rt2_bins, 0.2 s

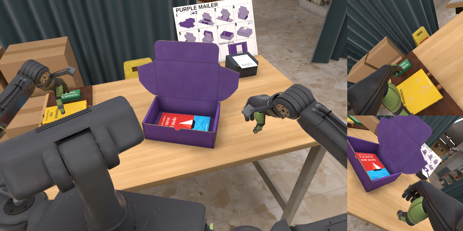R 481 -246 913, 13 6 -99, 91 40 14, 35, tips 15 22 124, 21 72 126, 4 71 125, -13 71 122, -28 74 109. L 541 465 884, 0 -1 -100, -90 -43 0, 96, tips 16 24 116, 22 -117 118, 5 -118 119, -12 -118 115, -28 -115 94. Base. Camera -144 -157 1461, 74 20 -64, 21 -98 -6

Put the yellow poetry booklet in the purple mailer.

0 128 128 128 128 128 128 163 128 128 128 128 128 128 128 128 128 128 128 128 128 128 128 129 130 111 128 128 128 0 128 128 128 128 128 128 128 128 128 128 128 128 128 128 128 128 128 128
